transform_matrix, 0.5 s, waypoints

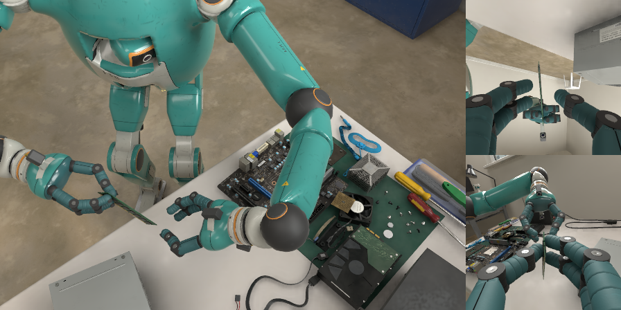R 541 74 176, 24 96 -11, 96 -25 -12, 0, tips 0 -7 146, 12 9 146, -12 8 146. L 568 196 142, -23 -82 -52, 97 -24 -5, 25, tips 0 22 145, 12 -21 146, -12 -20 146. Camera 931 336 835, -61 -5 -79, -9 100 0
right matrix: 0.144 0.960 0.241 0.541 0.073 -0.253 0.965 0.074 0.987 -0.121 -0.106 0.176; gripper: 0.000; thumb: 0.000 -0.007 0.146; index: 0.012 0.009 0.146; middle: -0.012 0.008 0.146
left matrix: 0.088 0.968 -0.233 0.568 0.519 -0.244 -0.819 0.196 -0.850 -0.049 -0.524 0.142; gripper: 0.025; thumb: 0.000 0.022 0.145; index: 0.012 -0.021 0.146; middle: -0.012 -0.020 0.146

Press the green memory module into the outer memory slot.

right matrix: 0.016 0.972 0.233 0.541 0.085 -0.234 0.969 0.073 0.996 0.004 -0.086 0.176; thumb: 0.000 0.005 0.140; index: 0.012 0.000 0.143; middle: -0.012 -0.005 0.141
left matrix: 0.094 0.968 -0.234 0.562 0.520 -0.248 -0.818 0.167 -0.849 -0.045 -0.526 0.120; index: 0.012 -0.021 0.147; middle: -0.012 -0.021 0.146
